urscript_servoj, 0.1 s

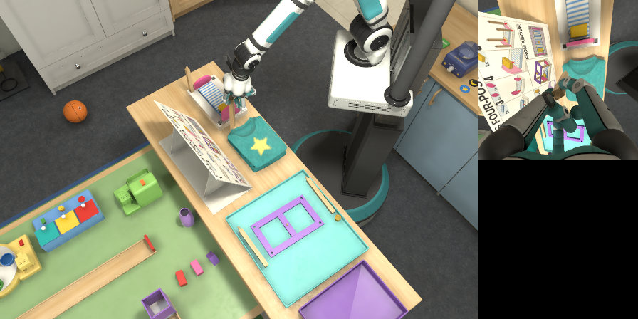R joints -30 18 118 -14 31 -122, 519 229 279, 26 0 -97, -93 28 -25, 39, tips 0 28 98, 14 -4 148, 16 22 108, -16 22 108, -14 -3 148. Torso joints 801. Base. Camera 279 1146 1518, 11 -47 -87, -98 -18 -3
servoj([-0.5237, 0.3224, 2.0656, -0.2519, 0.5375, -2.1360])
rq_move(192)
set_thumb([0.000, 0.028, 0.098])
set_index([0.014, -0.004, 0.148])
set_middle([0.016, 0.022, 0.108])
set_ring([-0.016, 0.022, 0.108])
set_little([-0.014, -0.003, 0.148])
set_torso([0.801])
set_base([0.000, 0.000, 0.0000])

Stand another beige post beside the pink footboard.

servoj([-0.4275, 0.3315, 2.0422, -0.2685, 0.5640, -2.1377])
rq_move(193)
set_index([0.008, -0.003, 0.145])
set_ring([-0.016, 0.021, 0.109])
set_little([-0.007, -0.003, 0.145])
